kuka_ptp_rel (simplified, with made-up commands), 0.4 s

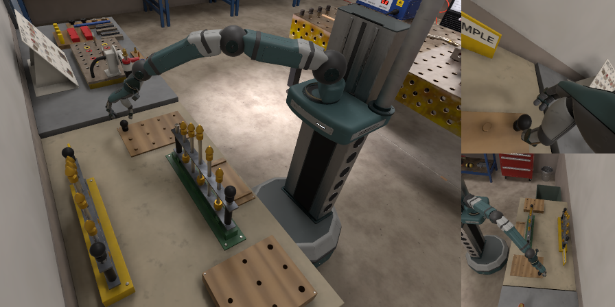R joints 38 73 46 24 0, 678 -471 85, 0 0 -100, 78 -62 0, 52, tips 15 13 125, 24 81 125, 6 80 125. Torso joints 628. Base. Camera 881 586 837, -43 -59 -69, -83 55 5

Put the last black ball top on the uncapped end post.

PTP_REL {A1 0.03, A2 0.94, A3 -0.72, A4 -0.20, A5 -0.02}
GRIP(42.1)
SET_thumb({thumb_x -0.1, thumb_y 5.9, thumb_z 0.0})
SET_index({index_x 0.0, index_y -5.4, index_z 0.0})
SET_middle({middle_x 1.0, middle_y -4.0, middle_z 0.0})
